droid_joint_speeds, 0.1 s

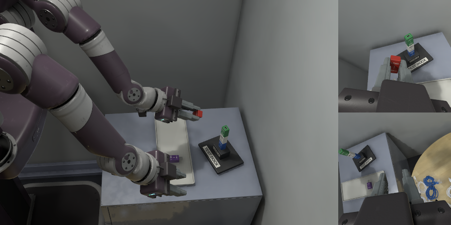R joints 16 4 55 94 111 20 -115, 499 -243 221, 59 16 -79, -5 -97 -23, 32. L joints -29 15 88 43 60 -33 -64, 569 25 172, 84 8 -54, -18 -89 -41, 19. Torso joints 705. Base. Camera 438 -692 1006, 5 66 -75, 100 -6 1

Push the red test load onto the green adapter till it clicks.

[0.00, -0.01, 0.01, 0.00, 0.01, 0.00, -0.01, 0.66, -0.17, 0.53, -0.23, -0.43, 0.25, -0.49, 0.31, 1.00, 0.000, 0.000, 0.000, 0.00]
